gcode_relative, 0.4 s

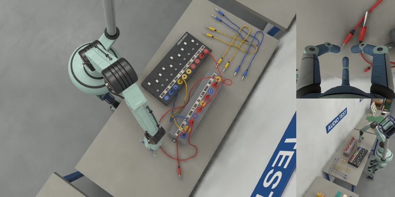R 450 -210 894, 7 -20 -98, 96 29 1, 30, tips 0 -23 133, 20 12 133, -20 12 133. Base. Camera 433 -218 2143, -11 17 -98, 84 54 0

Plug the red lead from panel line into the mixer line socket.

G91 G1 X-4.5 Y15.3 Z-20.2 A-0.7 B0.1 C0.0 S30.1
